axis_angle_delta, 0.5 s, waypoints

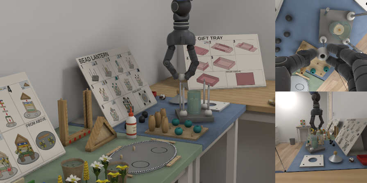R 576 -569 193, 0 1 -100, -100 -4 0, 19, tips 0 -21 176, 15 20 178, -15 21 178. Base. Camera 729 1198 538, 1 -97 -23, -100 -1 -2

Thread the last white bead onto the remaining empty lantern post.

position: -0.3 -9.3 1.4; rotation: -0.02 0.00 1.00 18.8; gripper: 0.5; thumb: 0.0 1.1 -0.4; index: 0.0 -0.8 -0.2; middle: 0.0 -0.9 -0.3
base: 0.0 0.0 0.0
